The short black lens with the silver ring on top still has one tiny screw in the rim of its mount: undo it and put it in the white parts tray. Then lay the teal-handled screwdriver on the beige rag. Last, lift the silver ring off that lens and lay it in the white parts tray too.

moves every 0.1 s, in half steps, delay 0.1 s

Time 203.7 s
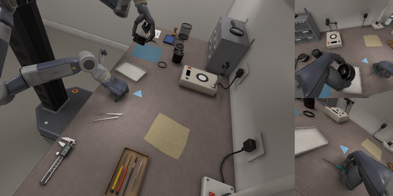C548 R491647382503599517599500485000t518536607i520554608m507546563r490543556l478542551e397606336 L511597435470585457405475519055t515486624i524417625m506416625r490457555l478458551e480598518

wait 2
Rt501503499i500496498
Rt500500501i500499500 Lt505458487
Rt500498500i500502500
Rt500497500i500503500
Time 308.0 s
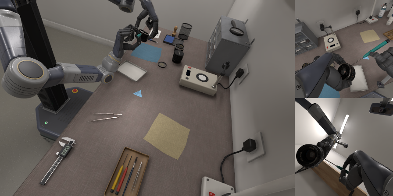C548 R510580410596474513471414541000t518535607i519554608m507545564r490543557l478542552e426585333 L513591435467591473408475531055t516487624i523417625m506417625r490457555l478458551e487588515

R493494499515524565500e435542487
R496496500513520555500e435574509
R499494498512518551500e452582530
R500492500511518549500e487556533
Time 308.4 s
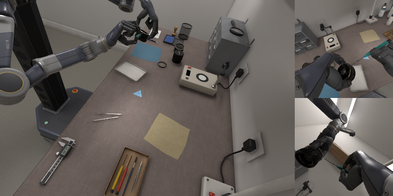C548 R510580408598519496519407533000t518535607i519554608m507545564r490543557l478542552e413599334 L513591435467591474408475531055t516487624i523417625m506417625r490457555l478458551e487588515

R498492501510518548500
R501498502511518549500
R503500501511518549500 Lt502458487i499521497m500521495
R503500501512520556500
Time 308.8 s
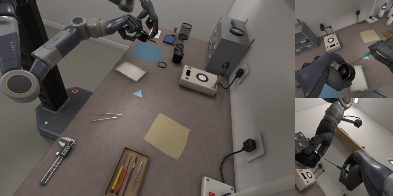C548 R510581408584553487555419520000t518535607i519554608m507545564r490543557l478542552e424598339 L513591435467591474408475531055t516487624i524417625m506417625r490457555l478458551e487588515

R503500501513524566500
R501500504515522563500
R500498504513518553500
R498498501508514536500
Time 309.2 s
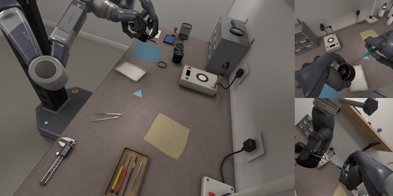C548 R509582408549585483587450503000t518535607i519554608m507545564r490543557l478542552e443589350 L513591435467591473408475531055t514486624i524417625m506416625r490457555l478458551e487588515

R498498501502506516500
R498500501
R498500501500502500500
R498500501
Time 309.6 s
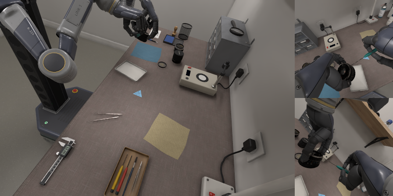C548 R509582409542589482590457499000t518535607i519554608m507545564r490543557l478542552e446587352 L513591435467591473408476531055t514486624i524417625m506416625r490457555l478458551e487588515

R498500501
hold
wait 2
Lt505458487
Rt499504498
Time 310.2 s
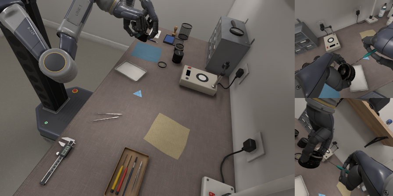C548 R509582409542589482590457499000t518535607i519554608m507545564r490543557l478542552e446587352 L513591435467591473408475531055t515486624i524417625m506416625r490457555l478458551e487588515

hold
hold
Re499484487
Re501460476
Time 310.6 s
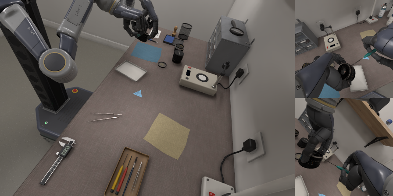C548 R509582409542589482590457499000t518535607i519554608m507545564r490543557l478542552e446585351 L513591435467591473408475531055t515487624i524417625m506416625r490457555l478458551e487588515

Re501448470
Re500444472
Re499446475
hold
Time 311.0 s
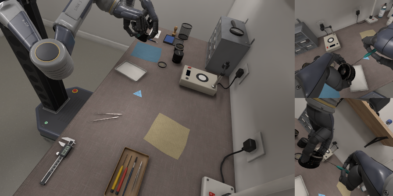C548 R509582409543589482590457499000t518535607i519554608m507545564r490543557l478542552e446573346 L513591435467591473408475531055t515487624i524417625m506416625r490457555l478458551e487588515

hold
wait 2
R498500501
R497500503
R498500505
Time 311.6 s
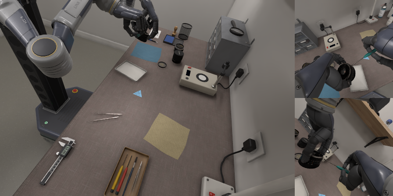C548 R509582409542589482590457499000t518535607i519554608m507545564r490543557l478542552e446573345 L513591435467591473408475531055t515487624i524417625m506416625r490457555l478458551e487588515

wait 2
R498500501
hold
R496498501
R496498501e499496498
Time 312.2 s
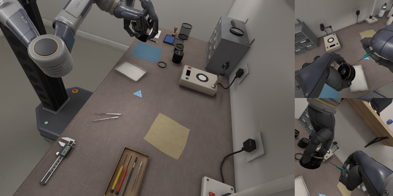C548 R509583410542589482590457499000t518535607i519554608m507545564r490543557l478542552e447573346 L513591435467591473408475531055t515487624i524417625m506416625r490457555l478458551e487588515

Re499496498
hold
hold
hold
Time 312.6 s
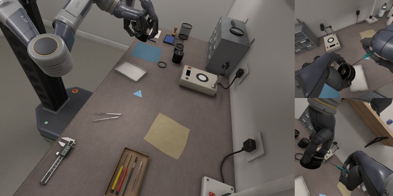C548 R509583410542589482590457499000t518535607i519554608m507545564r490543557l478542552e447572346 L513591435467591473408475531055t515487624i524417625m506416625r490457555l478458551e487588515

hold
R498498501
hold
hold
R496500501
hold
hold
R498498501
hold
R498498501
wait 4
Li497522496m501521494
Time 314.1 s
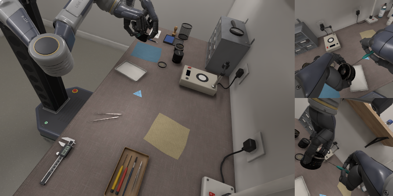C548 R509583410542589482590457499000t518535607i519554608m507545564r490543557l478542552e447572346 L513591435467591473408475531055t515487624i524417625m506416625r490457555l478458551e487588515

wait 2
R496500500496494484500
R496500500494488470500
R494500500493486466500e467520472
R494500500492488464500
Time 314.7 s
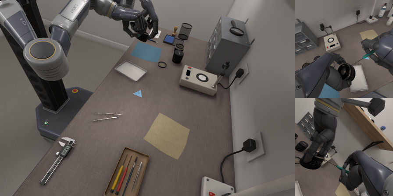C548 R510582410558579483581442507000t518535607i519554608m507545564r490543557l478542552e442575342 L513591435467591473408475531055t515487624i524417625m506416625r490457555l478458551e487588515

R494500500492488464500
R496502500492486464500e461520473
R496502500492486464500
R496500500493488466500
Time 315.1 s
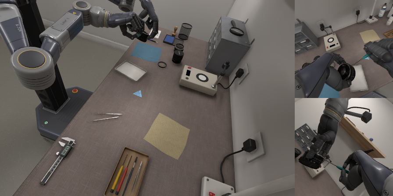C548 R510582411579559485561423518000t518535607i519554608m507545564r490543557l478542552e434580336 L513591435467591473408475531055t515487624i524417625m506416625r490457555l478458551e487588515

R496500500493488466500e464520480
R496500500492486464500
R496500500492486464500
R496500500492488464500e471514488
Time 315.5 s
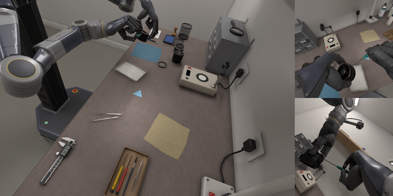C548 R510582411593536491537411527000t517535607i519554608m507545564r490543557l478542552e426585333 L513591435467591473408475531055t515487624i524417625m506416625r490457555l478458551e487588515

R497500499492488464500
R497500499490486465500
R497502499490486465500e495498498
R496500500492488464500
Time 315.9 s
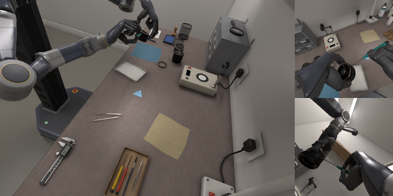C548 R510581411599510499510407536000t517535607i519554608m507545564r490543557l478542552e423586331 L513591435467591473408475531055t515487624i524417625m506416625r490457555l478458551e487588515

R496498501492488464500
R498500501492486464500
R498502501492486464500
R498500501492486464500
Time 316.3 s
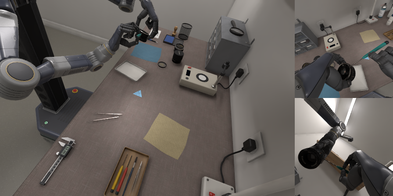C548 R510581411598484509481410540000t517535607i519554608m507545564r490543557l478542552e426585333 L513591435467591473408475531055t515487624i524417625m506416625r490457555l478458551e487588515

R498500501492486464500
R497500499492488464500
R497500499492488464500
R498500501494488468500
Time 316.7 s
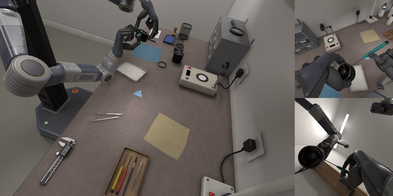C548 R509580411589459521454422542000t517535607i519554608m507545564r490543557l478542552e432584337 L513591435467591473408475531055t515487624i524417625m506416625r490457555l478458551e487588515

R498500501494494481500
R498500501498498494500
hold
hold
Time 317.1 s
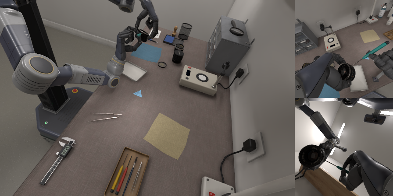C548 R509580412584452525446427542000t517535607i519554608m507545564r490543557l478542552e434584339 L513591435467591473408475531055t515487624i524417625m506416625r490457555l478458551e487588515

hold
R499498498
R499496496 Lt505457487i497521497
R496496495
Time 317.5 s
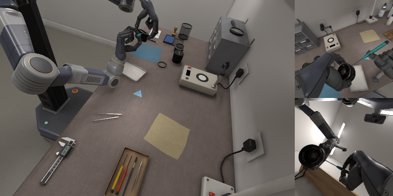C548 R509580411584452525446427542000t517535607i519554608m507545564r490543557l478542552e434584338 L513591435467591473408475531055t516487624i524417625m506416625r490457555l478458551e487588515

R496496495501502502500
R497496497505508517500
R497494497510514535500e471494475
R495492498513522553500t501505498
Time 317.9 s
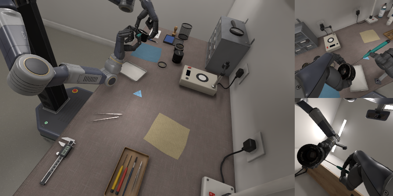C548 R509580410591463518459419542000t517535607i519554608m507545564r490543557l478542552e430584335 L513591435467591473408475531055t517487625i523417625m506417625r490457555l478458551e487588515

R495492498516526567500
R495494498515524565500e435540483
R496494500512520558500e437568504
R498492501513518553500e451580524
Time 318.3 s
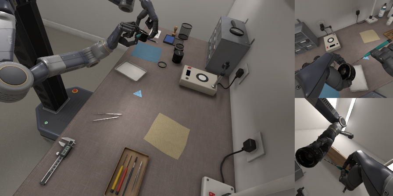C548 R509580409600509499509407535000t518535607i519554608m507545564r490543557l478542552e417592332 L513591435467591473408476531055t517487625i523417625m506417625r490457555l478458551e487588515

R500492500514518551500e488554529
R500494500511518549500
R501496502509518550500
R501498502510518552500e569490533 Lt502458487m500521495
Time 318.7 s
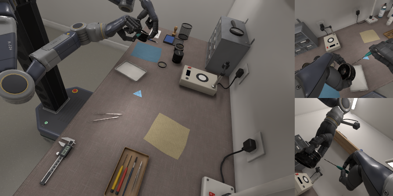C548 R509580408588546488547415523000t518535607i519554608m507545564r490543557l478542552e421596337 L513591435467591474408475531055t517487625i523417625m506417625r490457555l478458551e487588515

R503500501512522558500
R504500500516524567500
R503500503515522563500
R500500504510518552500e569446539
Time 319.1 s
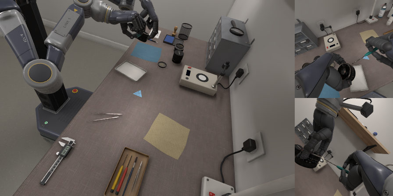C548 R510582408556581483583444505000t518535607i519554608m507545564r490543557l478542552e440590348 L513591435467591473408475531055t516487624i523417625m506416625r490457555l478458551e487588515

R496498501506512532500e540454519
R496498501
R498500501
R498500501
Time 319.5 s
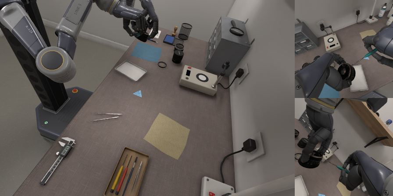C548 R509582409543589483590457499000t518535607i519554608m507545564r490543557l478542552e445584350 L513591435467591473408475531055t516487624i523417625m506416625r490457555l478458551e487588515

R499500503
hold
hold
hold
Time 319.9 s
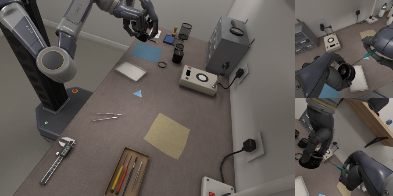C548 R509582409543589483590456500000t518535607i519554608m507545564r490543557l478542552e446584351 L513591435467591473408475531055t516487624i523417625m506416625r490457555l478458551e487588515

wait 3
Re500492496
Re500474485
Re501454476
Re499450477
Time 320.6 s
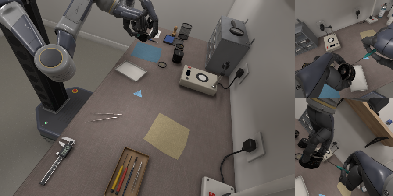C548 R509582409543589483590456500000t518535607i519554608m507545564r490543557l478542552e446579348 L513591435467591473408476531055t516487624i523417625m506416625r490457555l478458551e487588515

Re499458481
hold
hold
hold
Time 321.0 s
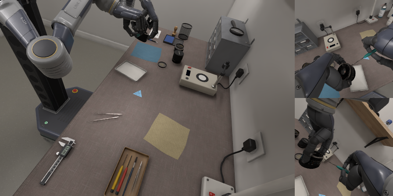C548 R509582409543589483590456500000t518535607i519554608m507545564r490543557l478542552e446573345 L513591435467591473408475531055t516487624i523417625m506416625r490457555l478458551e487588515

R497498499
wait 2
R496500501
R497500503
hold
R499500503
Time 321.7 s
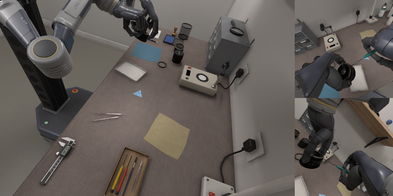C548 R509582409543589483590456500000t518535607i519554608m507545564r490543557l478542552e446573346 L513591435467591473408475531055t516487624i523417625m506416625r490457555l478458551e487588515

R499500503
hold
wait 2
Lt502458487i499521497
hold
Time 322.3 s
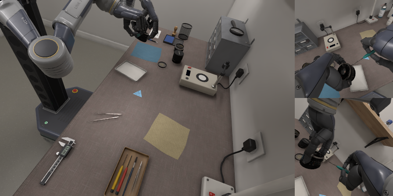C548 R509582410543589483590456499000t518535607i519554608m507545564r490543557l478542552e446574346 L513591435467591473408475531055t516487624i523417625m506416625r490457555l478458551e487588515

hold
hold
hold
R496500501
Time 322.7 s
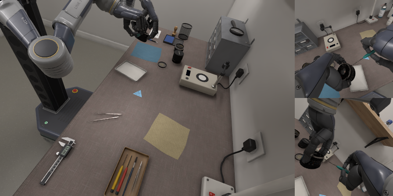C548 R509583410543589483590456500000t518535607i519554608m507545564r490543557l478542552e446574346 L513591435467591473408475531055t514486624i525417625m507416625r490457555l478458551e487588515

hold
Lt505458487m499522494
R496498501
hold
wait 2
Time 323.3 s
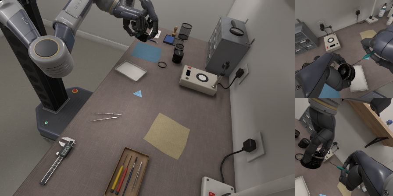C548 R509583410543589483590456500000t518535607i519554608m507545564r490543557l478542552e446574346 L513591435467591473408475531055t515486624i525417625m506416625r490457555l478458551e487588515

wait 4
R498500501 Lt506458487i497521497
hold
hold
hold
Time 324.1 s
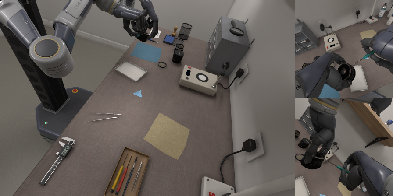C548 R509583410543589483590456500000t518535607i519554608m507545564r490543557l478542552e447574346 L513591435467591473408475531055t517487625i524417625m506417625r490457555l478458551e487588515

R496498501
hold
hold
R498500501 Lt502458487m500521495
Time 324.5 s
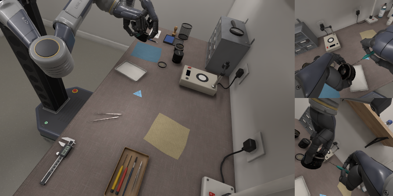C548 R509583410543589483590456499000t518535607i519554608m507545564r490543557l478542552e447574346 L513591435467591473408475531055t517487625i524417625m505417625r490457555l478458551e487588515

hold
hold
hold
hold
